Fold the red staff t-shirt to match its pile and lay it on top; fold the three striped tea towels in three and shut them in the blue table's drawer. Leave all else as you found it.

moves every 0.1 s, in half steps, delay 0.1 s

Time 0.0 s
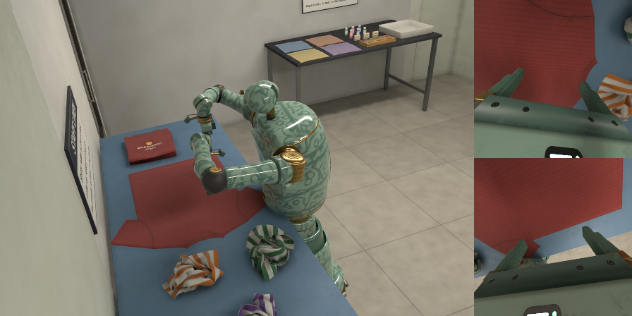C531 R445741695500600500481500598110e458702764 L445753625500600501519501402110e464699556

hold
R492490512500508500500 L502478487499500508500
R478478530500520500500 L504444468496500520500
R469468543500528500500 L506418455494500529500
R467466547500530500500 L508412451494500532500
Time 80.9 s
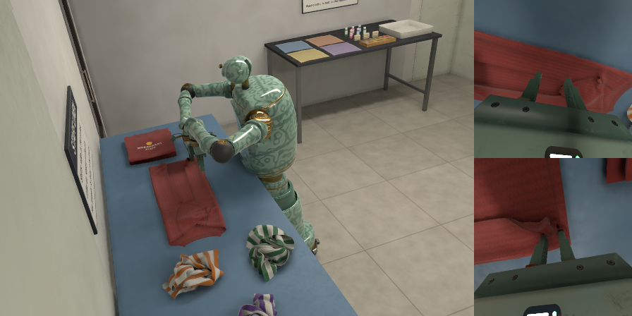C531 R411790747499600500468500595022e410716817 L434759675500600499532499405044e468702611

R450498485498500504500 L494502524
R448498487498500504500 L493502522
R448498487498500504500 L494502524
R447494485498500504504 L494502527
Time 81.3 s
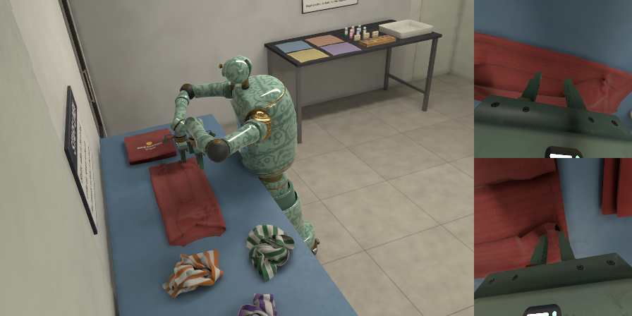C531 R399790744497600499468500595022e409716814 L433760679500600500532499405044e463703614

R446478484498500507500 L491508535
R443462481496500511505 L487512546
R442454479496500511500e497484484 L488514553
R442452479496500511504 L489514555
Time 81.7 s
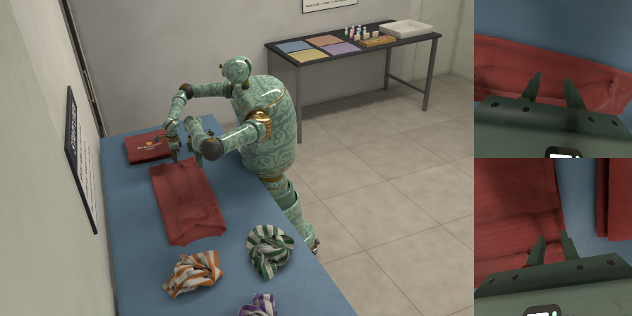C531 R388786741492600497468500595031e409713810 L430761687500600499532499405044e456704620

R442452479496500511500 L488516553
R445456479496500511500 L485516556501500502500
R456476483497500508500 L481520567
R465496488498500504504 L478524578
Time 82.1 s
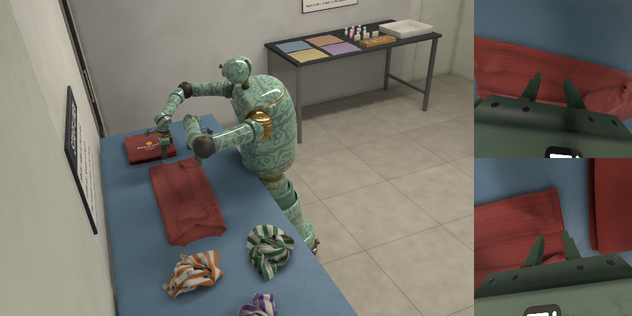C531 R374775736484599495467500595035e408709804 L427765700500600500532500405044e444706633

R470508489500500503500 L476526585
R471510488500500503500 L474526586
R474508488498500504500 L474528586
R474508488498500504503 L474528586
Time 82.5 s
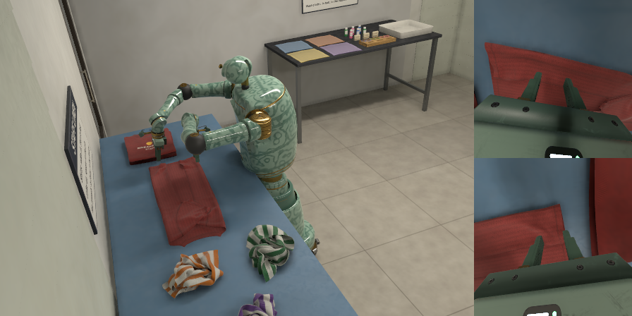C531 R368777733483598494467500595039e408710801 L422770715501600499532499405044e437709645

R472508490 L476528588
R473508487 L474526586
R473508487500500503500 L474526586
R474510488 L476530582
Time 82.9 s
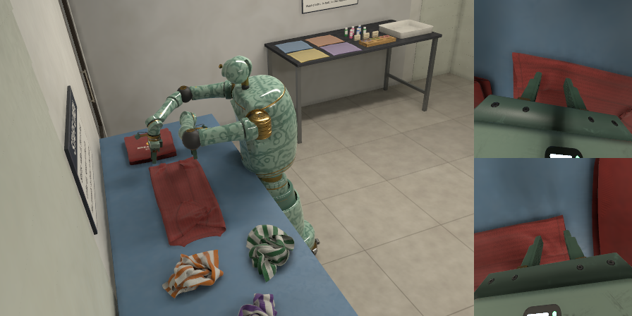C531 R362779731482598494467500595042e407712796 L417776734501600499532499405044e431713664

R485528495 L482540564e499536565
R496544498498500501503 L487548540
R502534499 L493534519
R500512500 L497512505
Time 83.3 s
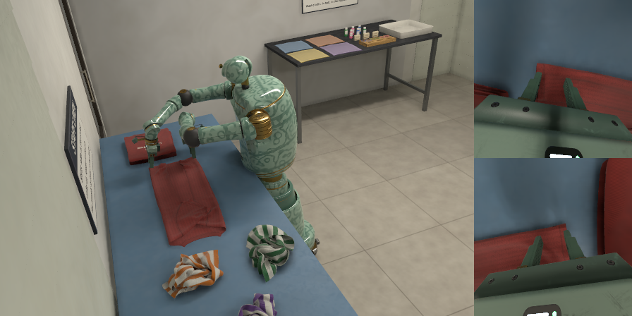C531 R358785730481598493467500595045e408716792 L413785747501600499532499405044e430719679

hold
L502500499
hold
hold
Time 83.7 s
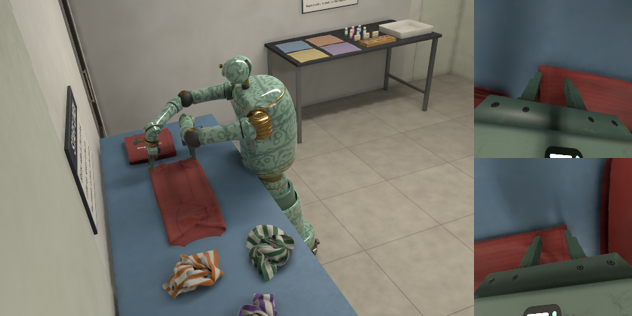C531 R358787730480598493467500595045e408717792 L412786748500600500532500405044e430721679

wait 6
R502502499 L502502499
R503510497 L502510496
R505514496 L500518494
R505514493 L499520493
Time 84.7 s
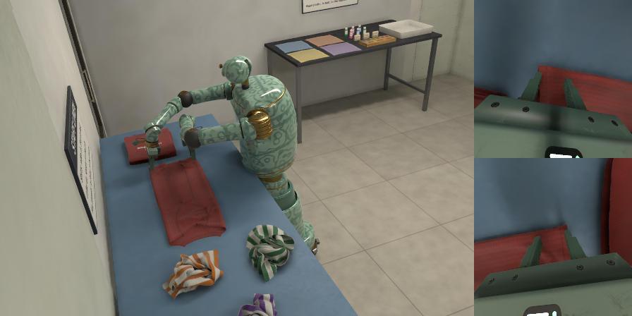C531 R358787729480598493467500595045e408718792 L412787748500600500532500405044e430721679

R503512495 L499516493
R503510497 L500510497
R503506500 L500506500
R501504502500500500497 L501506502
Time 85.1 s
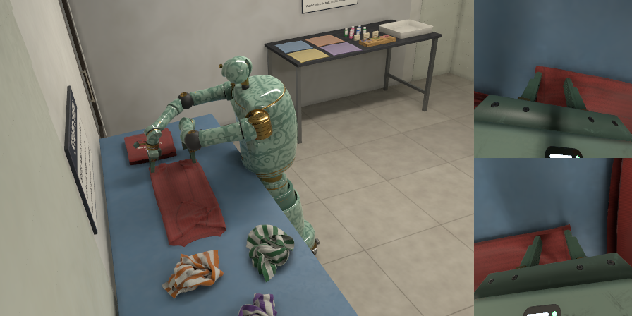C531 R359790728480598493468500595045e408720791 L412791746500600500532500405044e431723678

R500502500500500500508
R500500500500500500490 L500504500
R500502500
R501504502500500500509
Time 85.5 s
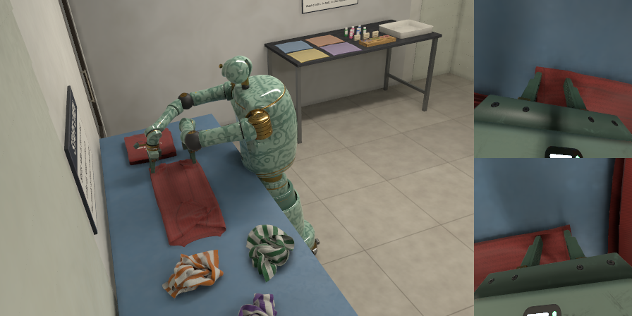C531 R359791728481598493468500595035e408720790 L412792747500600500532500405044e431724678

hold
R500504500
R500504500500500500490 L502504499500500500490
R500502500500500500490
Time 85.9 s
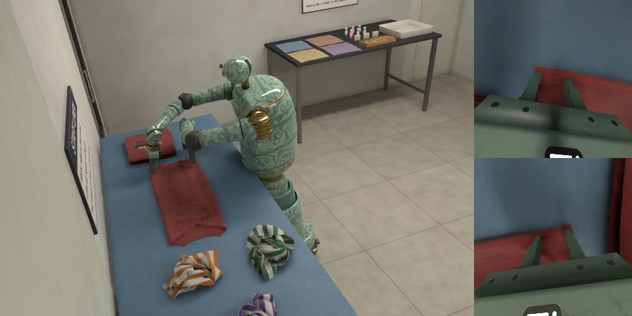C531 R359792728481598493468500595044e408720790 L412792747500600500532500405044e431724678

R500502500500500500490
R500504500
R500504500500500500490 L500504500500500500490
R500504500500500500490 L500504500500500500490
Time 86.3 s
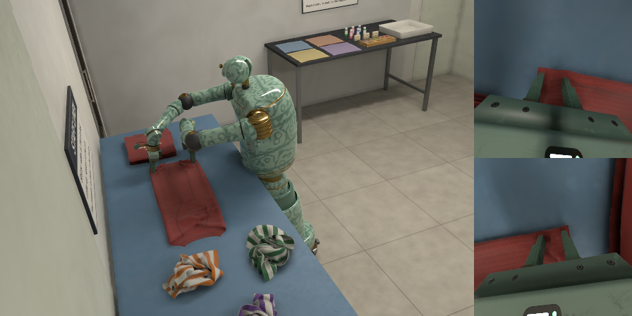C531 R359792728480598493468500595024e408721790 L412792747500600500532500405026e431724678

R501504502500500500503
hold
R500504500500500500490 L500504500500500500490
R500506500500500500490 L500504500500500500490
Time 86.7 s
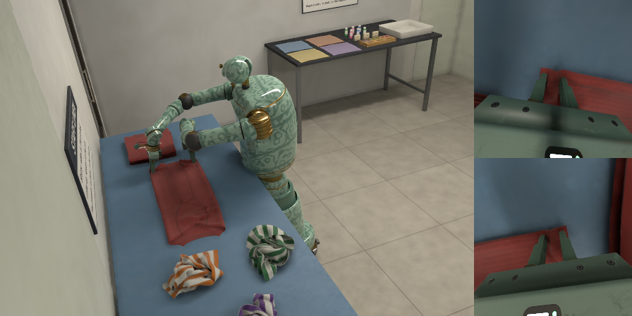C531 R359792728480598493468500595026e408721790 L412792747500600500532500405026e431724678

R500506500500500500490
R501504502 L500504500
R501504502502500499492 L500504500500500500492
hold
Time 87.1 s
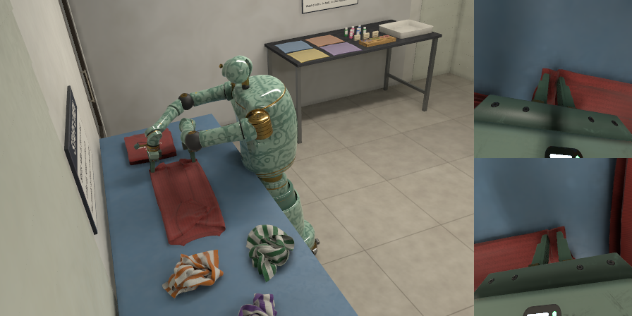C531 R359792728480598493467500595016e408721790 L412792747500600501532500405017e431724678

R500506500
L500504500
R501504502500500500494 L500504500500500500494
R500506500500500500494 L500504500500500500494
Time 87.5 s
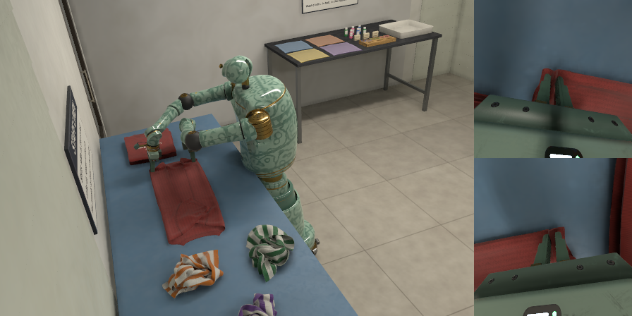C531 R359792728480598493468500595011e408721790 L412792747500600501532501405011e431724678

R500506500
hold
hold
R501504502
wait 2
R497482500498500501500 L494482500497500503500
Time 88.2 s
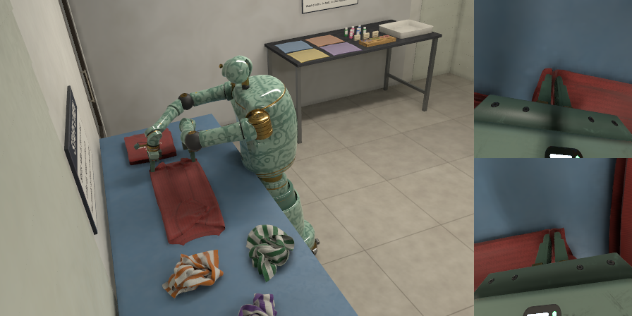C531 R359792728480598493468500595008e408720790 L412792747500600501532501405008e431724678

R492458499498500504500 L490458498497500505500
R489442499498500507500 L490444498497500505500
R487440498497500508500 L489442496495500507500
R475442495495500512500 L475444495495500512500
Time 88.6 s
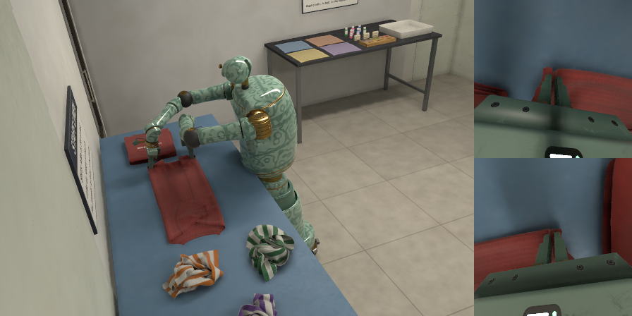C531 R357785728477597492467500595008e408716792 L410785746497600499533500405008e430718678

R462444493495500515500 L461446495495500515500
R455444491495500518500 L454446493495500518500
R452442491495500518500 L454444493495500518500
R455444491495500518500 L454444493493500519500
